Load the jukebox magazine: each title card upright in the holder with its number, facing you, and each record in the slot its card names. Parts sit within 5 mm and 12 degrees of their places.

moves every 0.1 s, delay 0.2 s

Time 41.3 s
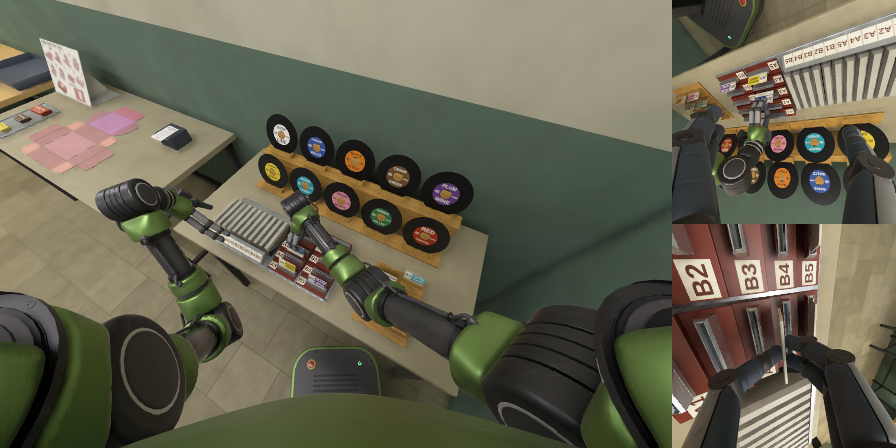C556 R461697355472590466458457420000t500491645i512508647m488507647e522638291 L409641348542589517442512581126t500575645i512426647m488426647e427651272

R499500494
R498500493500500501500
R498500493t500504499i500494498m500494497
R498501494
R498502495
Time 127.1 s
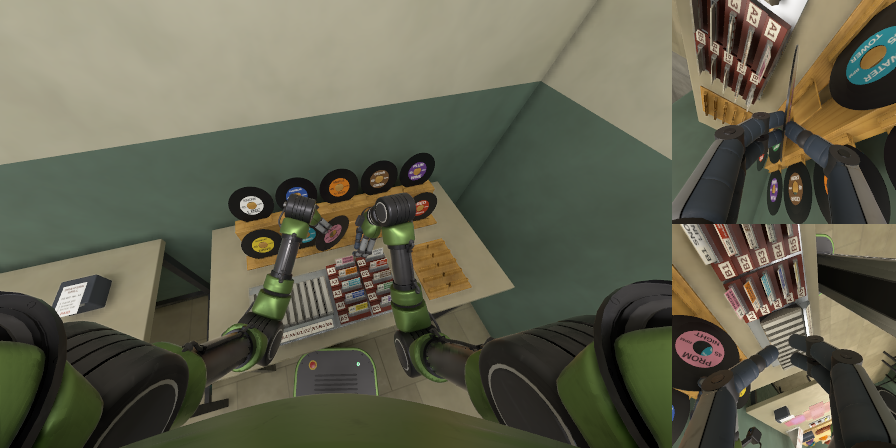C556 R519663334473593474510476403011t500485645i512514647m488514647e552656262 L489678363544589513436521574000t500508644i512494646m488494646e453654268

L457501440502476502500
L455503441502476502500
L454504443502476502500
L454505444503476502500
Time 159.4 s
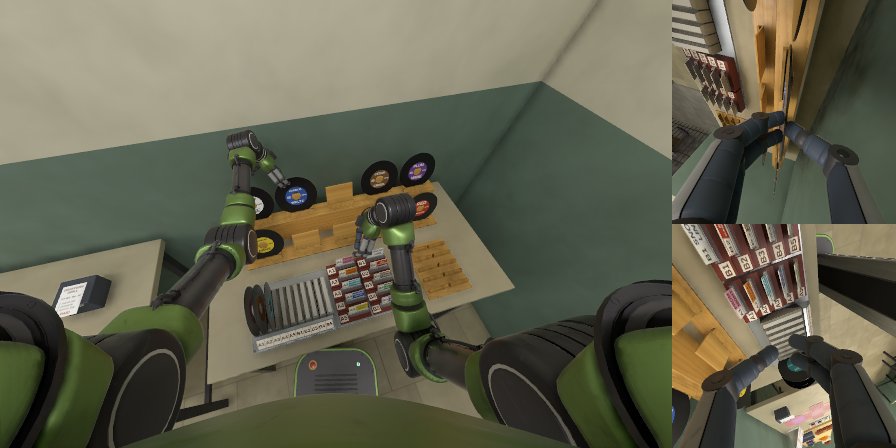C556 R519663334473593474510476403011t500485645i512514647m488514647e552656261 L449665411547588489474526593000t500508644i512494646m488494646e437622315

L501474492501497500500
L503478481501494500500
L504487464501488501500
L505494451502483501500
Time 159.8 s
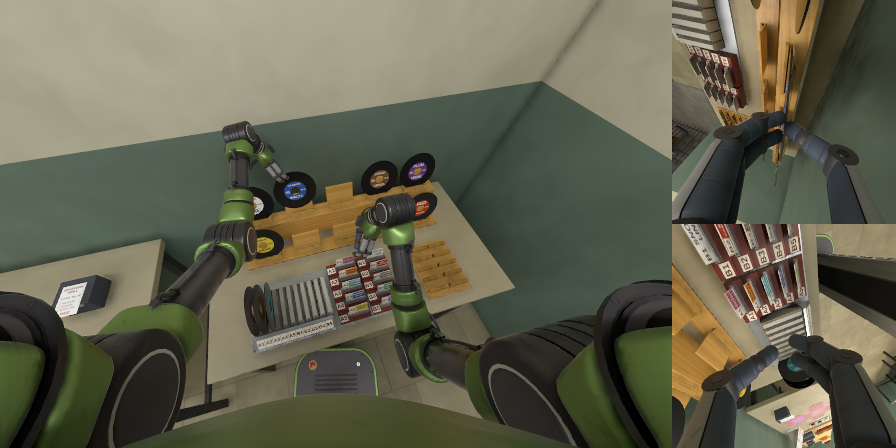C556 R519663334473593474510476403011t500485645i512514647m488514647e552656261 L449657410547588491471525592000t500508644i512494646m488494646e437624314

L504500443502479501500
L503504440502477501500
L502508439502477501500
L501511438502476501500
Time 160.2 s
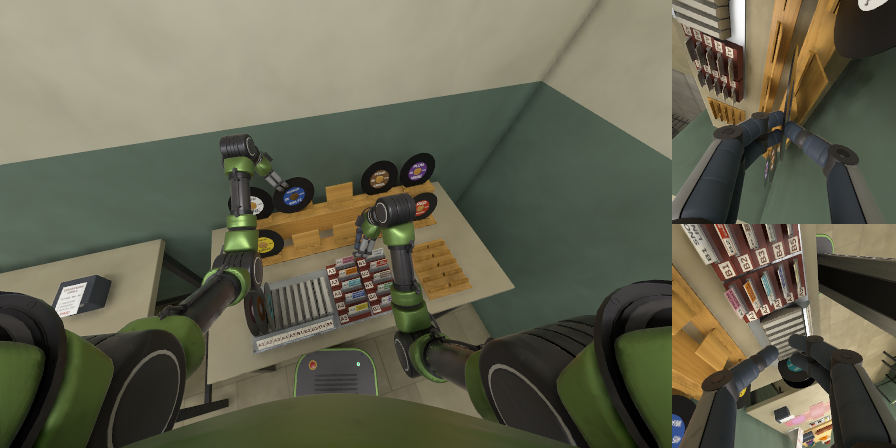C556 R519663334473593474510476403011t500485645i512514647m488514647e552656261 L450656393546589504451522584000t500507644i512494646m488494646e440639298

L501513437502476501500
L500514436502476501500
L500515434502477502500
L500516433502477502500t500487494i500511495
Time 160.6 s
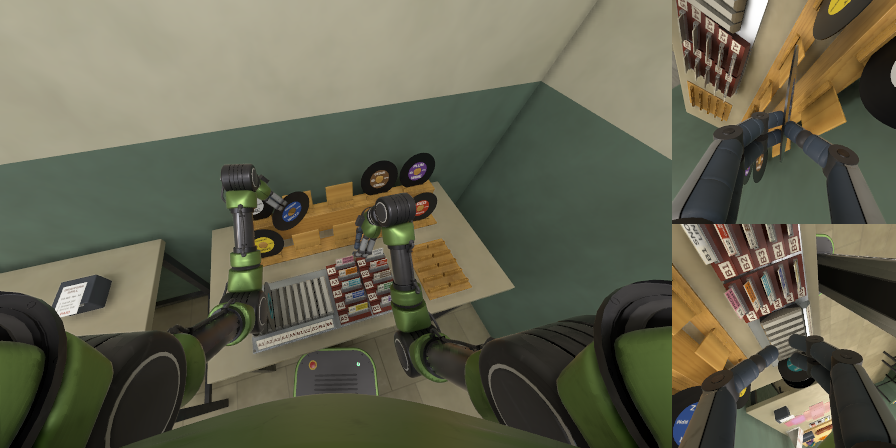C556 R519663334473593474510476403011t500485645i512514647m488514647e552656262 L450661373542589519429519568000t500507644i512494646m488494646e444651276

L500517433502476502500
L500517434503476501500
L499517434503476501500
L499517435503476502500
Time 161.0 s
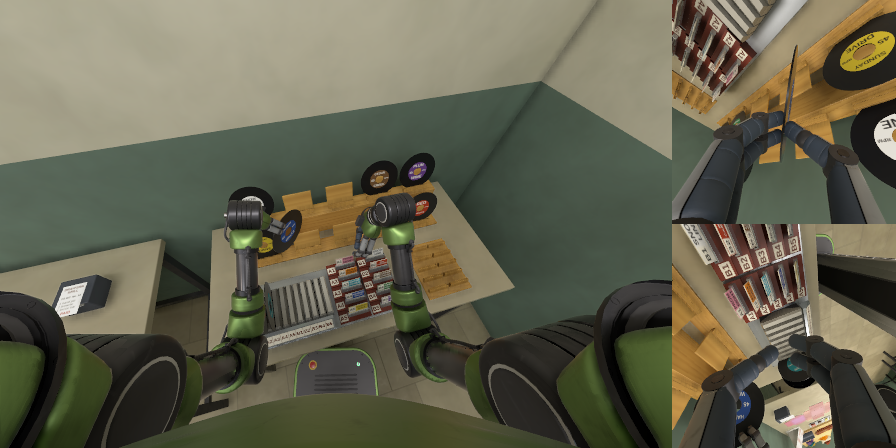C556 R519663334473593474510476403011t500485645i512514647m488514647e552656262 L450666351533589533413515546000t500507644i512494646m488494646e446657250

L500517435502477502500
L500517436502477502500
L501516438502477502500
L501516439502476502500
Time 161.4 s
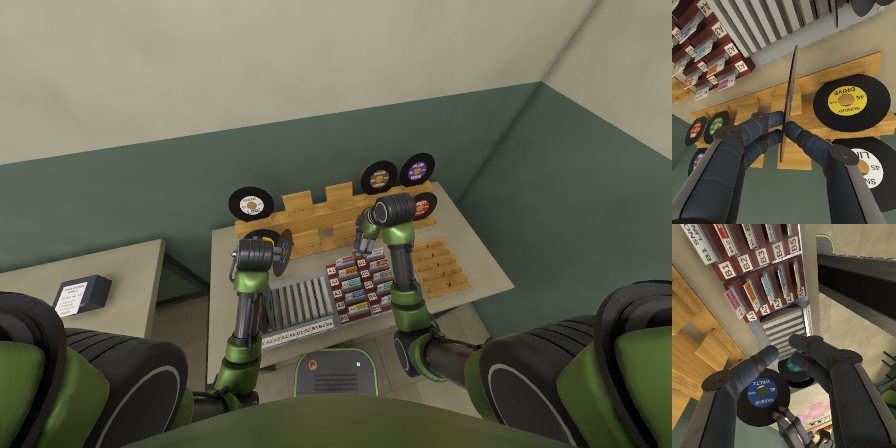C556 R519663335473593474510476403011t500485645i512514647m488514647e552656262 L450672330520588543403512521000t500507644i512494646m488494646e442656224

L502516440503476502500
L501516440503478501500
L502516445502482501500
L502515453501486501500
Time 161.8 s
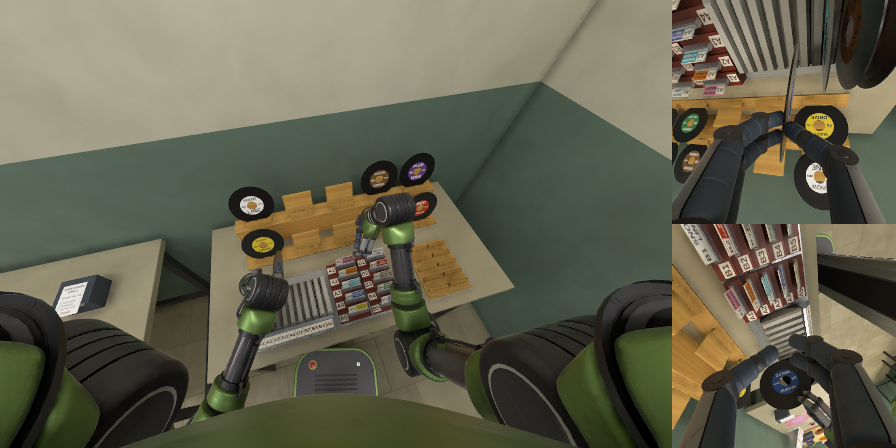C556 R519663335473593474510476403011t500485645i512514647m488514647e552656263 L450677312507587549401510497000t500507644i512494646m488494646e433651211

L502514467501491501500
L501511479500495500500
L501507490
L501503495500499500500
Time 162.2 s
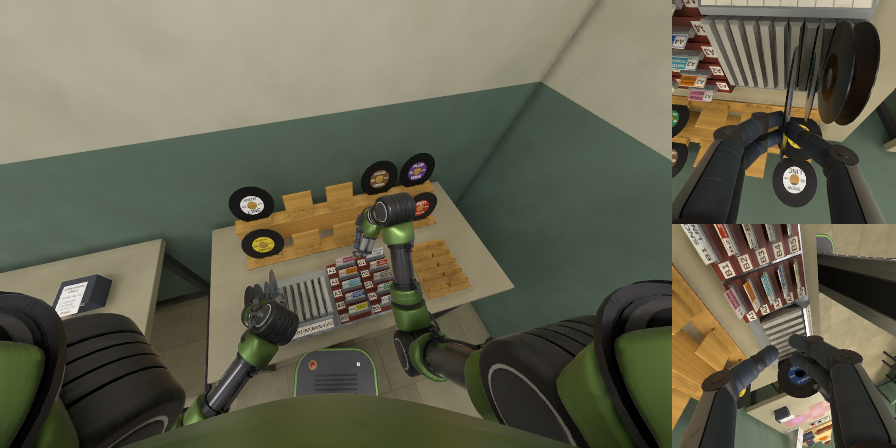C556 R519663335473593474510476403011t500485645i512514647m488514647e552656263 L450683297498586551402509481000t500507644i512494646m488494646e415644206

hold
L501500499500500500500
hold
hold
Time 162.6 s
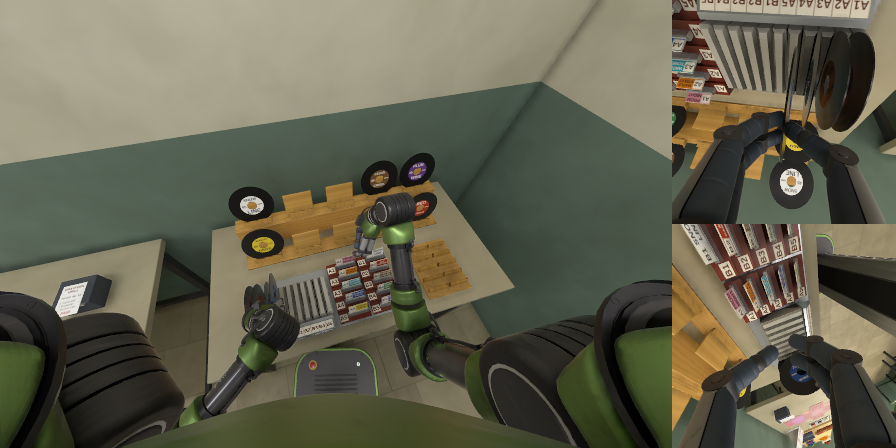C556 R519663335473593474510476403011t500485645i512514647m488514647e552656263 L450684296497586551402509480000t500507644i512494646m488494646e413644206

hold
hold
hold
L502500499
hold
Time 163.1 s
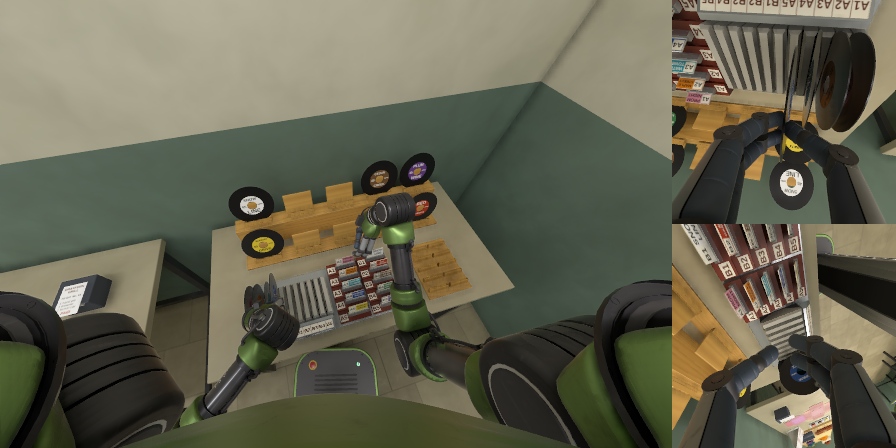C556 R519663335473593474510476403011t500485645i512514647m488514647e552656263 L450684296498586551402509480000t500507644i512494646m488494646e414644206

hold
Lt500488495i500512494m500512494
hold
hold
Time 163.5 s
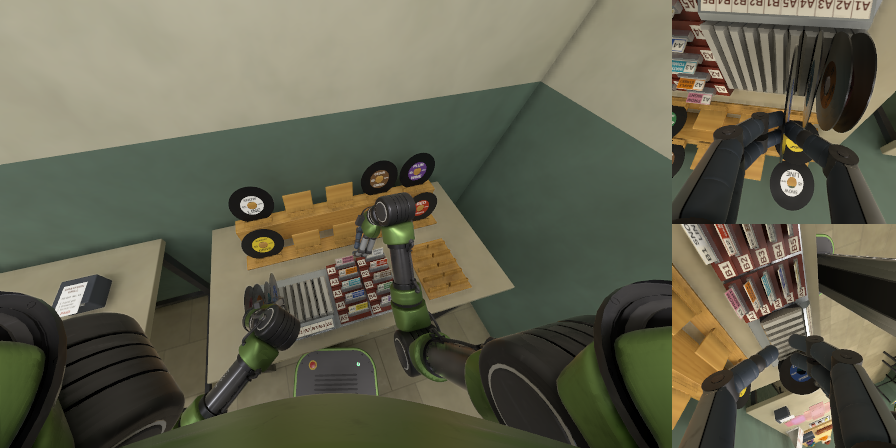C556 R519663335473593474510476403011t500485645i512514647m488514647e552656263 L451684296498586551402509480000t500508644i512494646m488494646e414644206

L496503497502499500500
L492507495504498499500
L492510494
L495512495
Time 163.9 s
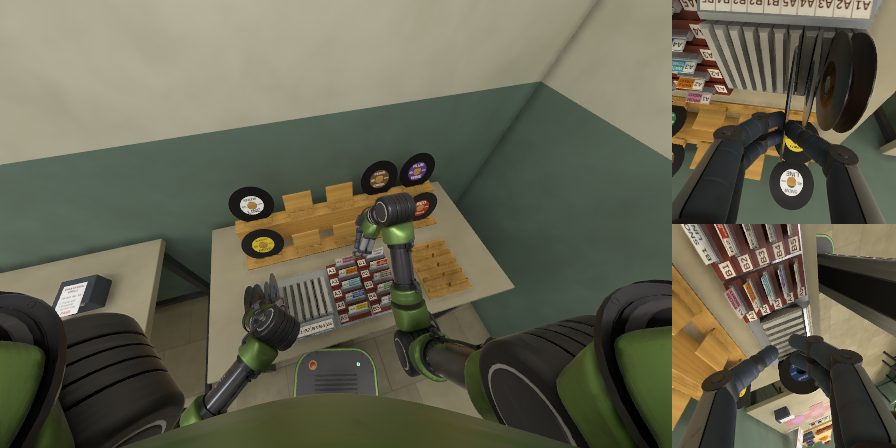C556 R519663335473593474510476403011t500485645i512514647m488514647e552656263 L450684296498586552403510480000t500508645i512494646m488494646e414644206

L499516498501500500500
L501522499
L502526500
L502527499
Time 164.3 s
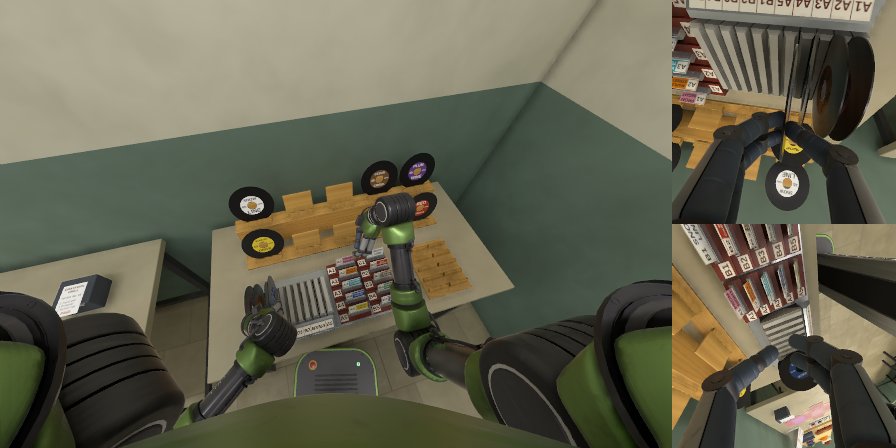C556 R519663335473593474510476403011t500485645i512514647m488514647e552656263 L448689295498584554403511479000t500508645i512494646m488494646e412641203

L502524499
L502519499
L502511499
hold
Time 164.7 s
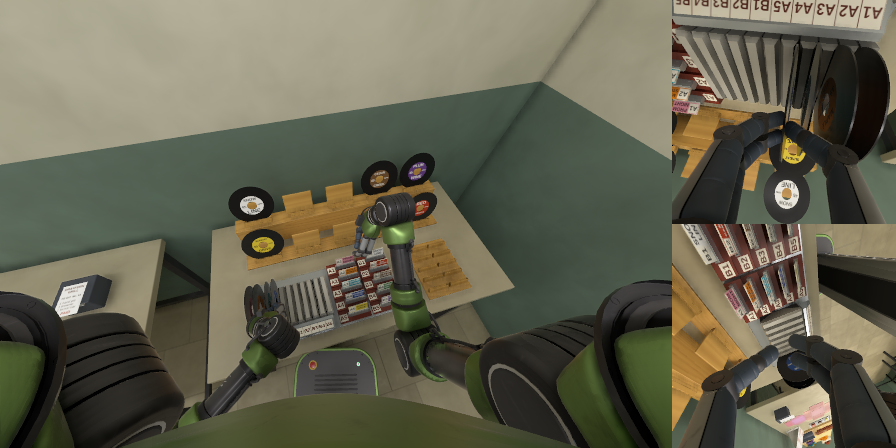C556 R519663335473593474510476403011t500485645i512514647m488514647e552656263 L449699295498584554403511479000t500508645i512494646m488494646e411642204

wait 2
L501500499t500491496i500509496m500509496
Lt500497499i500503499m500503499
L502500499t500501500i500499500m500499500
L502499500t500502500i500498500m500498500
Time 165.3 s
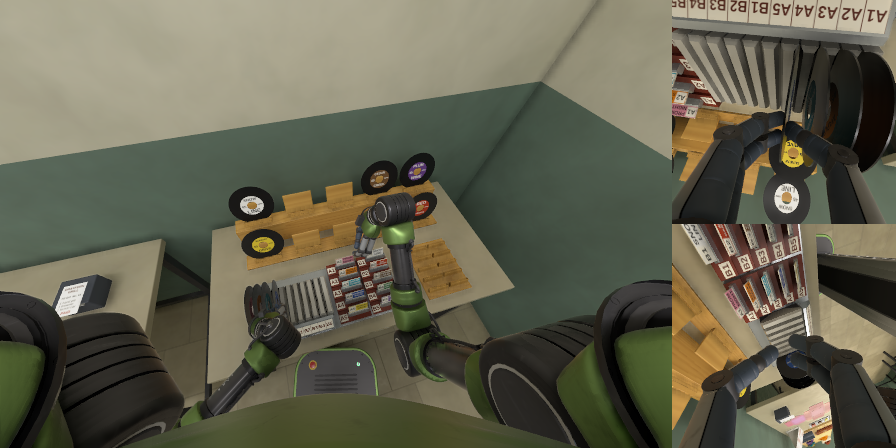C556 R519663335473593474510476403011t500485645i512514647m488514647e552656263 L449700295498584554403511479000t500508645i512494646m488493646e411642204

L503499500t500503500i500497500m500497500
Lt500504500i500496500m500496500
L503495498
L502490497i500497500m500497500
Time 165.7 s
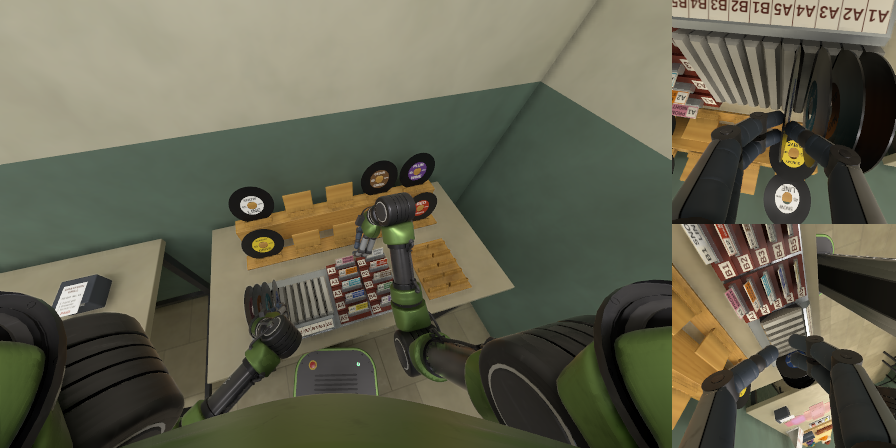C556 R519663335473593474510476403011t500485645i512514647m488514647e552656263 L450700296498584554403511479003t500511645i512491646m488491647e411642205

L501481497500501500500t500502500i500498500m500498500
L498475501499503500500i500498500
L493471512498508499500m500499500
L488471524498513499500m500499500
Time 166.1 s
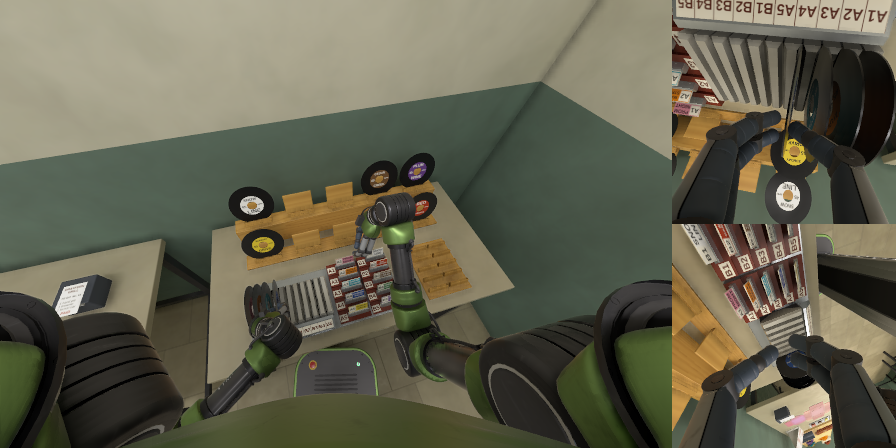C556 R519663335473593474510476403011t500485645i512514647m488514647e552656263 L450696295498584554403511480009t500514645i512488646m488487647e411642205

L483475533497518499500
L481480537497521499500
L479486540497523499500
L477490541497523499500
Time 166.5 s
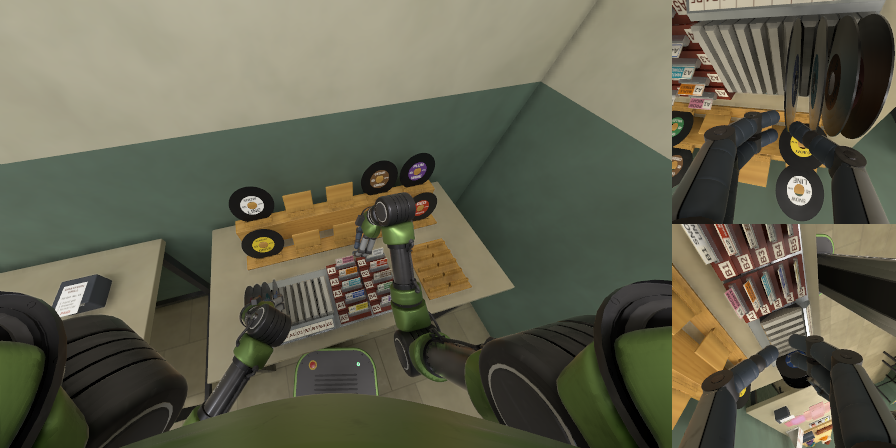C556 R519663335473593474510476403011t500485645i512514647m488514647e552656263 L447688303508586550401512494011t500515645i512487646m488486647e429644197

L474494543497523499500
L473497544497523499500
L472499545497523499500
L473501545496523499500
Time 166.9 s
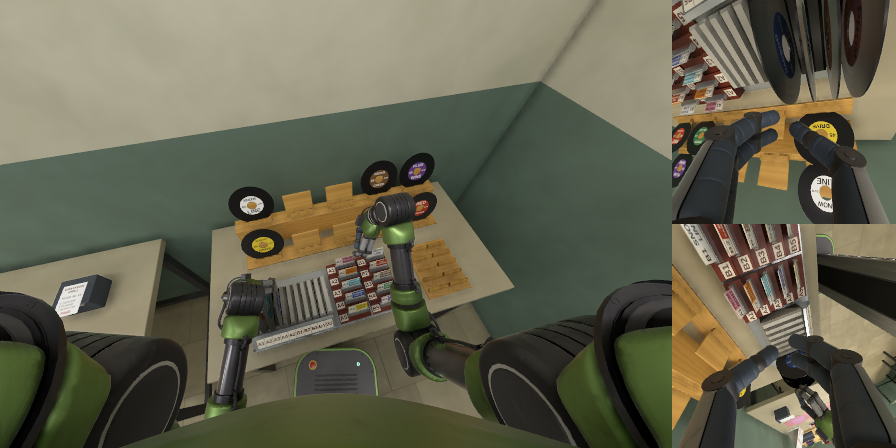C556 R519663335473593474510476403011t500485645i512514647m488514647e551656263 L439685318522588542403515520011t500515645i512487646m488486647e448651208

L473502545496523499500
L474503545496523498500
L474504545496523498500
L474505544496523498500
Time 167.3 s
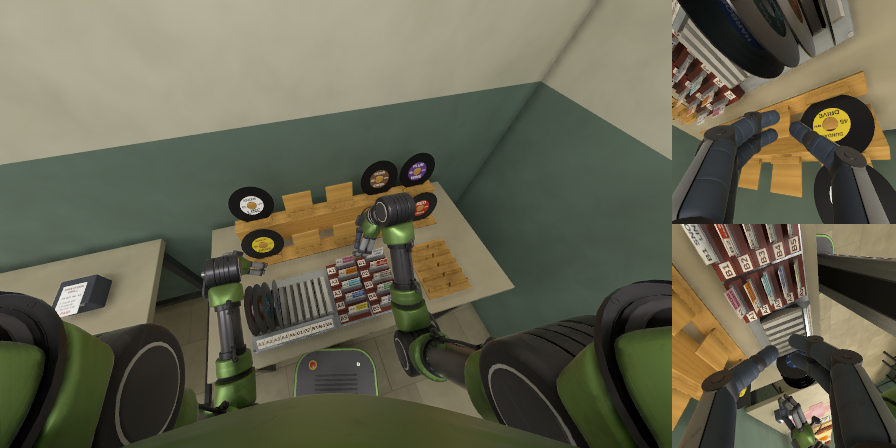C556 R519663335473593474510476403011t500485645i512514647m488514647e552656262 L432685331533589532411518542011t500515645i512487646m488486647e450656225

L475506544496523498500
L475507543496523498500
L477507542496523498500
L477508541497523499500
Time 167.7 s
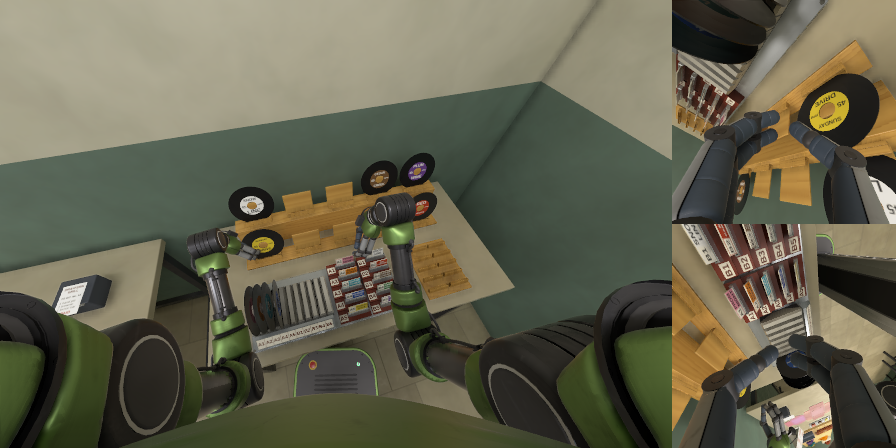C556 R519663335473593474510476403011t500485645i512514647m488514647e552656262 L423687346542589517426523563011t500515645i512487646m488486647e443657248

L479509540497522499500
L480510539497521499500
L484511534497518499500
L488513528498514499500
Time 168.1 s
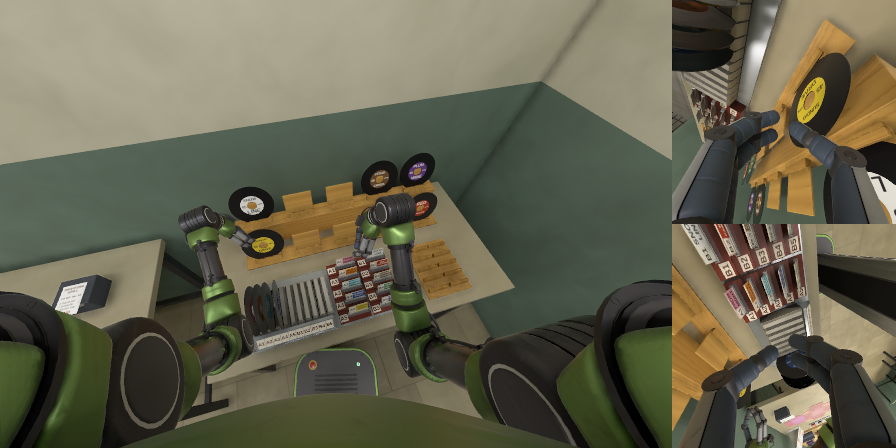C556 R519663334473593474510476403011t500485645i512514647m488514647e552656262 L415690360547589501446528580011t500515645i512487646m488486647e434653268

L495515516499508499500
L500516506t500501501
L504515499
L505512497
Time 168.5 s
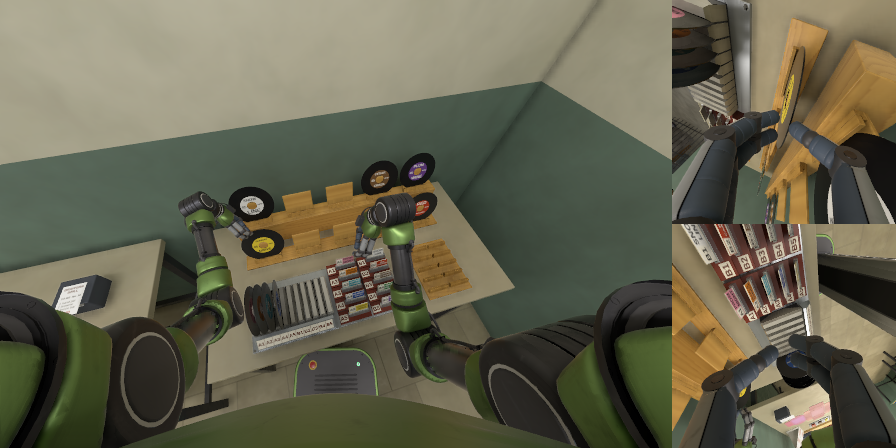C556 R519663334473593474510476403011t500485645i512514647m488514647e552656261 L411696370547587489463532587011t500514645i512487646m488486647e427646283

L504508497
hold
hold
hold
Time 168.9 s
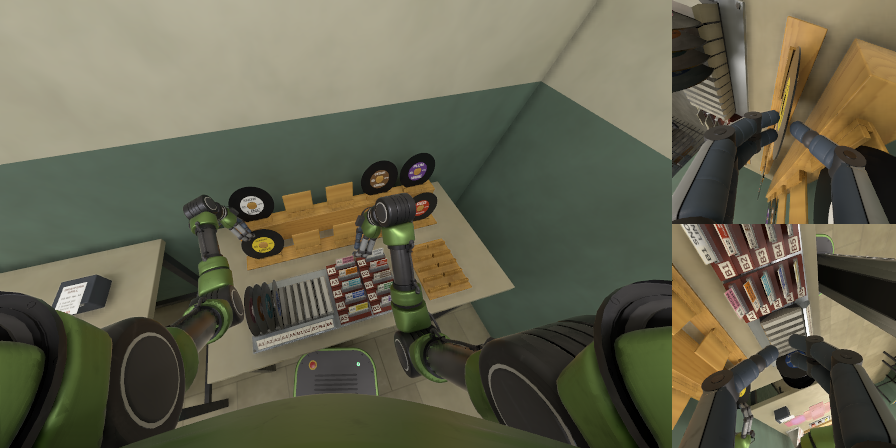C556 R519663334473593474510476403011t500485645i512514647m488514647e552656262 L412700370547587489463531587012t500515646i512487646m488486647e428647282

hold
hold
hold
hold
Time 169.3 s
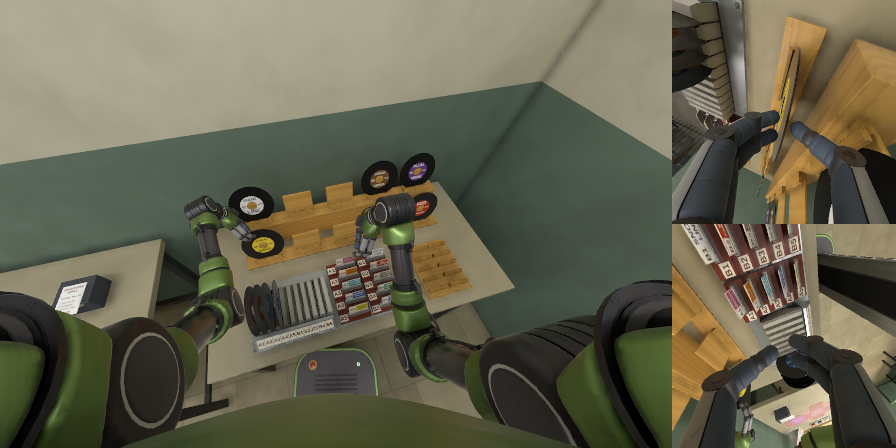C556 R519663334473593474510476403011t500485645i512514647m488514647e552656262 L412700370547587489463531587012t500515646i512487646m488486647e428647282

L500498498
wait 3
Lt500495500i500503500m500504500
Lt500494500i500504500m500505500
L501499500t500494500i500504500m500505500
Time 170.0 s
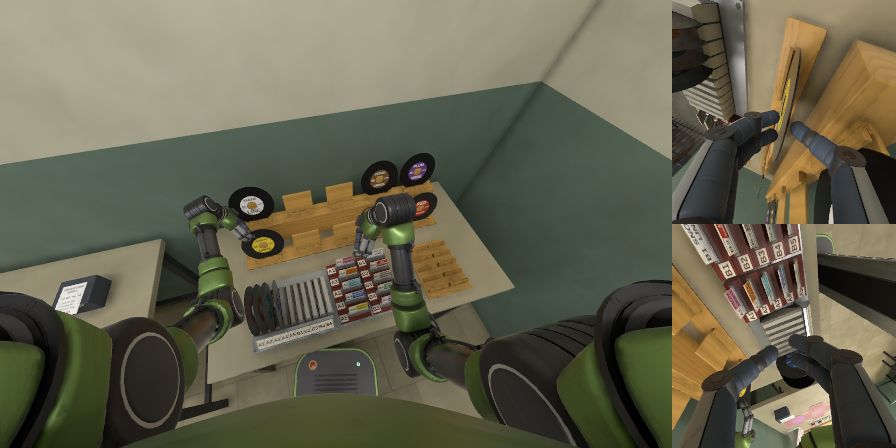C556 R519663334473593474510476403011t500485645i512514647m488514647e552656262 L411700370547587489463531587011t500515646i512487646m488486647e428647282

Lt500494500i500504500m500505500
L501498500t500495500i500504501m500505500
L501494500t500499499i500504500m500500499
L501488501t500496498i500501499m500504498
